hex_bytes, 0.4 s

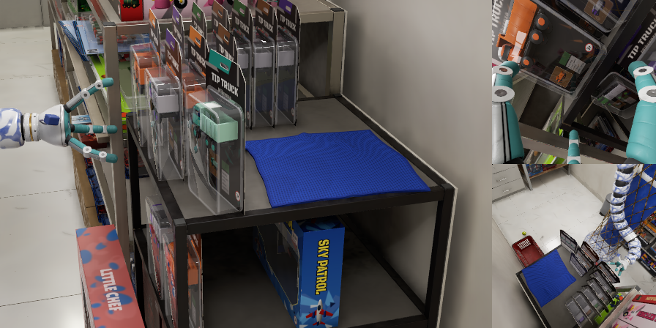R -275 603 1526, 99 0 15, 0 100 0, 142, tips 0 -90 142, 78 45 142, -78 45 142. Camera 1472, 0 41 91, 100 -1 0

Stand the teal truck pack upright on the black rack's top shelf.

8009A67F4800800800000800800800800800800800800800
